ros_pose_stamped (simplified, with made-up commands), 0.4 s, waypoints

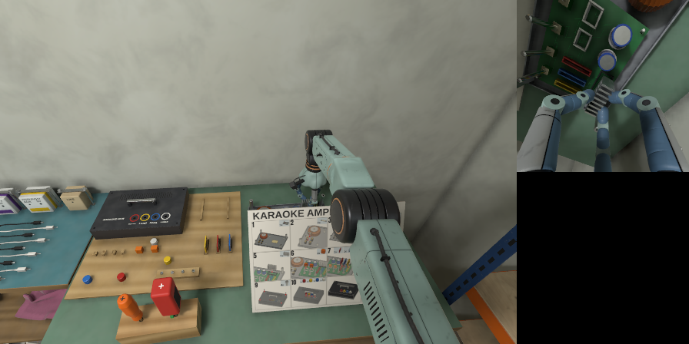R 689 9 73, -5 -1 -100, 100 7 -5, 21, tips 0 -22 146, 15 9 145, -15 9 145. Base. Camera 55 209 762, 75 -1 -66, -2 -100 0
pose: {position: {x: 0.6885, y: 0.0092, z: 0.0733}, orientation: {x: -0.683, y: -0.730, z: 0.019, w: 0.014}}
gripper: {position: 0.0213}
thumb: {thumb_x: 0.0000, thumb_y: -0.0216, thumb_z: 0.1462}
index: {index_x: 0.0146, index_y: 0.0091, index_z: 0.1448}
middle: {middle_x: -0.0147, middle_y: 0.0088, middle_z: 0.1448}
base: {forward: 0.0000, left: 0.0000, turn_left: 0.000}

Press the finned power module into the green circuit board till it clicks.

pose: {position: {x: 0.6861, y: 0.0095, z: 0.0646}, orientation: {x: -0.676, y: -0.736, z: 0.028, w: 0.011}}
gripper: {position: 0.0063}
thumb: {thumb_x: 0.0000, thumb_y: -0.0096, thumb_z: 0.1407}
index: {index_x: 0.0141, index_y: 0.0020, index_z: 0.1432}
middle: {middle_x: -0.0140, middle_y: 0.0019, middle_z: 0.1432}
base: {forward: 0.0000, left: 0.0001, turn_left: 0.000}
